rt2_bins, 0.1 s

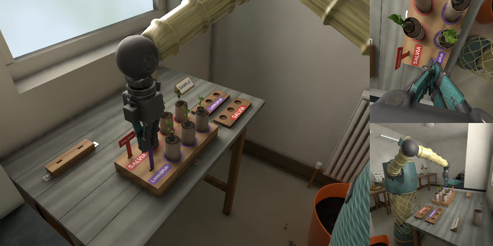R 639 113 1000, 0 0 -100, -100 -5 0, 1. Camera 258 434 1451, 49 -61 -62, -78 -62 0

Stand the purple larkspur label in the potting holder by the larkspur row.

0 128 128 126 128 128 128 255
